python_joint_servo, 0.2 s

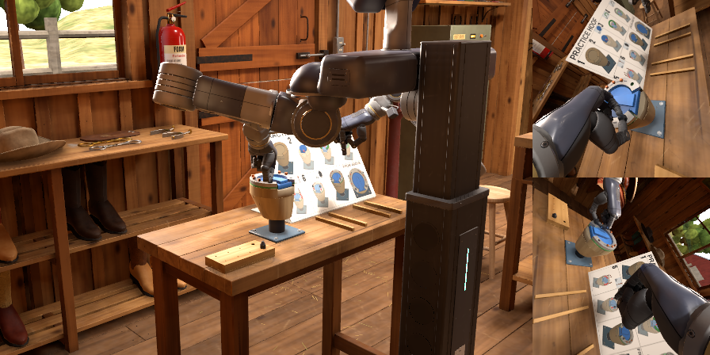R joints 89 46 -61 130 79 -90 -29, 369 -244 1018, 25 0 -97, 63 76 16, 0, tips 21 44 80, 17 48 125, 7 44 74, -10 40 66, -22 39 60. L joints 41 103 -104 116 78 -38 29, 410 38 966, 0 0 -100, -59 81 0, 3, tips 18 -33 107, 18 -58 108, 7 -44 64, -10 -41 57, -21 -41 52. Torso joints 577. Base. Camera -748 1137 1394, 71 -66 -25, -69 -73 -1
right.servo_j([1.554, 0.808, -1.064, 2.271, 1.373, -1.563, -0.502])
right.gripper.move(0.000)
right.move_thumb(0.021, 0.044, 0.080)
right.move_index(0.017, 0.048, 0.125)
right.move_middle(0.007, 0.044, 0.074)
right.move_ring(-0.010, 0.040, 0.066)
right.move_little(-0.022, 0.039, 0.060)
left.servo_j([0.719, 1.794, -1.817, 2.024, 1.358, -0.658, 0.511])
left.gripper.move(0.003)
left.move_thumb(0.018, -0.033, 0.107)
left.move_index(0.018, -0.058, 0.108)
left.move_middle(0.007, -0.044, 0.064)
left.move_ring(-0.010, -0.041, 0.057)
left.move_little(-0.021, -0.041, 0.052)
torso.move(0.577)
base.move(0.000, 0.000, 0.000)

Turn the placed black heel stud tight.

right.servo_j([1.554, 0.807, -1.066, 2.271, 1.371, -1.562, -0.502])
right.move_little(-0.022, 0.039, 0.059)
left.servo_j([0.740, 1.728, -1.779, 1.927, 1.682, -0.678, -0.050])
left.gripper.move(0.000)
left.move_thumb(0.018, -0.035, 0.105)
left.move_index(0.019, -0.055, 0.107)
left.move_middle(0.007, -0.045, 0.063)
left.move_ring(-0.011, -0.043, 0.056)
left.move_little(-0.021, -0.042, 0.051)
